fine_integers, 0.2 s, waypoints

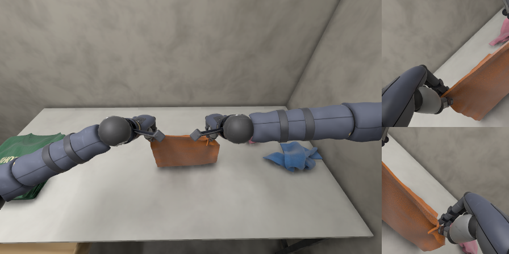R 544 -72 1035, 18 4 -98, 96 22 18, 0, tips 13 36 125, 21 51 126, 4 52 126, -12 47 121, -28 49 109. L 540 142 1034, 18 -4 -98, -97 18 -19, 0, tips 15 -40 125, 21 -52 126, 5 -50 126, -13 -47 122, -28 -49 109. Base. Head 0 45. Camera 132 0 1496, 71 0 -71, 0 -100 0
54353,-7181,103519,18827,23618,2115,28,1280,3620,12492,2083,5142,12596,444,5154,12622,-1245,4736,12116,-2784,4867,10873,54038,14156,103447,-19231,23232,-2185,0,1531,-3968,12512,2110,-5225,12622,452,-5049,12551,-1284,-4706,12173,-2790,-4903,10942,0,0,0,-11,7848

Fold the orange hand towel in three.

52280,-7293,101528,19040,23676,1762,7,1909,7037,10852,1869,3090,11615,492,4040,12008,-1245,4729,12116,-2769,4958,10968,51961,14220,101571,-19224,23139,-2338,50,1898,-7336,10847,1912,-3153,11697,492,-4142,12071,-1284,-4701,12174,-2771,-4951,10939,0,0,-2,-51,7868
